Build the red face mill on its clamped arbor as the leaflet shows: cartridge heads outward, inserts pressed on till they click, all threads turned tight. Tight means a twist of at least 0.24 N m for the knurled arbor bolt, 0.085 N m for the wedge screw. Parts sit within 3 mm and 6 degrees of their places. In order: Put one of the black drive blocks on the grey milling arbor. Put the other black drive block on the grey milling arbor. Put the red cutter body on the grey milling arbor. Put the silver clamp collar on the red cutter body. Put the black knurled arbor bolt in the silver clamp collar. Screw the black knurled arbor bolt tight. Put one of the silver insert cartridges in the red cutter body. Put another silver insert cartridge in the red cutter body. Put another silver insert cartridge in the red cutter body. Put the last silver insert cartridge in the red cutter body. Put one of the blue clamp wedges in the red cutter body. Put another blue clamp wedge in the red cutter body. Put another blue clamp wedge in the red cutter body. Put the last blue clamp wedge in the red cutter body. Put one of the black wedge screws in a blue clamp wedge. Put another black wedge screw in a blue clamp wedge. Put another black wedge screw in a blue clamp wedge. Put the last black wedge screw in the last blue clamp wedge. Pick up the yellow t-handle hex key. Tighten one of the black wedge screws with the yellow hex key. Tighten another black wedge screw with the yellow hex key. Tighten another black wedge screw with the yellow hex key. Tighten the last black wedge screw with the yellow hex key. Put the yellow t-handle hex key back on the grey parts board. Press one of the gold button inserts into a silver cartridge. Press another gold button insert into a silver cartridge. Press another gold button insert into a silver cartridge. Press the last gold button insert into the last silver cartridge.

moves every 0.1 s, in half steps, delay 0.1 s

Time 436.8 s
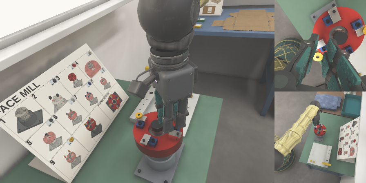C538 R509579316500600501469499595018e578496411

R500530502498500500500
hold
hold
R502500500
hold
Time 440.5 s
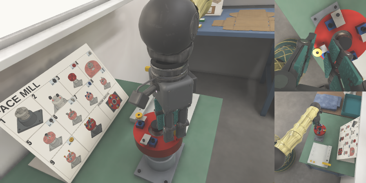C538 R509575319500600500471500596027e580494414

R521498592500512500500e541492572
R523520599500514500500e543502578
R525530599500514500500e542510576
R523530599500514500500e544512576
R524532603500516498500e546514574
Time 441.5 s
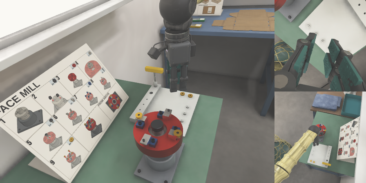C538 R522588374499600500498500600027e607499454

R525530601501514498500e554520557
R523534599501514498505e553524553
R520550586502512500500e543528545
R519568572502510500500e531534538
R510584545500508500500e509538522
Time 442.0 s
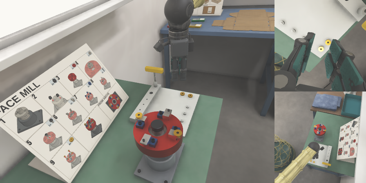C538 R527598397500600500509500600032e619506468

R505590521e492538510
R501578506e484532502
R500556498e483524498
R501528498e491512498
Re498504500
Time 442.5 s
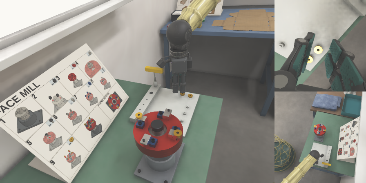C538 R528619402500600500512500599032e617514469

hold
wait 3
R500500500
hold
hold
R500512500
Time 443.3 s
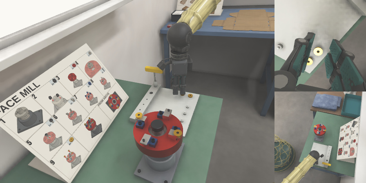C538 R528619402500600500512500599032e617514470

R500524500
R500524500
R500518500
hold
R500502498
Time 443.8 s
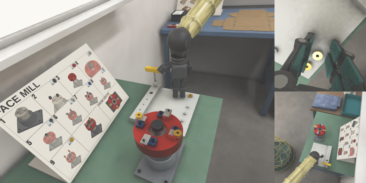C538 R528624402500600500512500599032e615516469

R500500498500500500468
R500500500
hold
hold
hold
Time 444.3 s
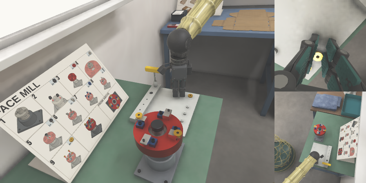C538 R528624402500600500512500599017e615516469

hold
R500474500e506492501
R500444498e515480503
R498418492e518466500
R494406485502498500500e513460493
R483410461502492500500e491460478
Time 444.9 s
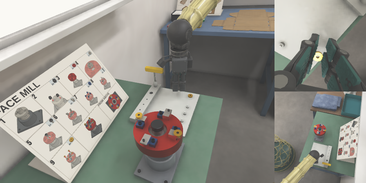C538 R528610402499600500511500599017e619510469

R471424437500486498500e467466463
R461444419500482498500e449472450
R458458409500480500500e439478442
R458466405500478502500e438482438
R457466405500478500500e438486436
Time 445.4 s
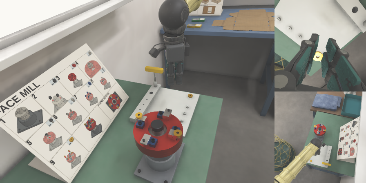C538 R518593379500600501494499600017e605502455

R457466405500480500500e442490437
R455466406499480502500e443490433
R457468403499480502500e445492431
R457468405500480500500e446494428
R457468405500478500500e448496426
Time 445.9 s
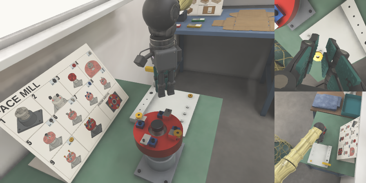C538 R506583353500600501475500597017e590499436

R456466406500478502500e451496423
R457466405500480502500e455498420
R457466405498480500500e457500420
R457466405498478500500e458502415
R458472409500480502500e462504416
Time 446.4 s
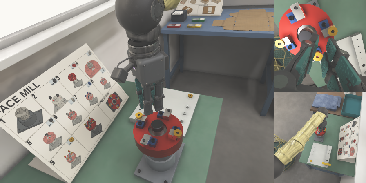C538 R494574327501600500455500590017e577499413

R464498416500482502500e463516422
R470524433500486502500e469522437
R481542463499492502500e478526468
R493546489e488522494
R502530501e495514505
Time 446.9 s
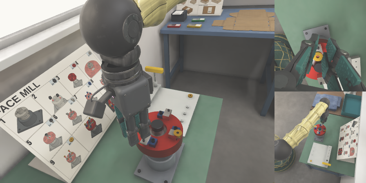C538 R488579312500600500446500584017e570505400

R502510501500500500500
hold
hold
hold
hold
